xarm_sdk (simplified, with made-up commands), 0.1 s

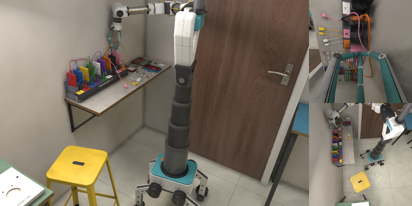R 636 -400 1040, 11 -2 -99, 80 -59 10, 0, tips 0 -4 201, 2 3 199, -6 3 200. Base. Camera -279 1322 1737, 27 -81 -52, -94 -34 4
arm.set_servo_cartesian([636.4, -399.5, 1039.6, 174.0, -2.8, 53.6])
arm.set_gripper_position(0)
arm.move_thumb(0.0, -4.3, 200.6)
arm.move_index(2.2, 2.9, 199.2)
arm.move_middle(-5.9, 3.0, 199.8)
base.move(0.0, 0.0, 0.0)

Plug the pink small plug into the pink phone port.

arm.set_servo_cartesian([633.5, -399.8, 1030.3, 174.6, -2.6, 53.6])
arm.set_gripper_position(89)
arm.move_thumb(0.0, 14.0, 193.7)
arm.move_index(-15.7, -9.2, 191.4)
arm.move_middle(13.2, -8.0, 191.9)
base.move(-0.1, 0.0, 0.0)
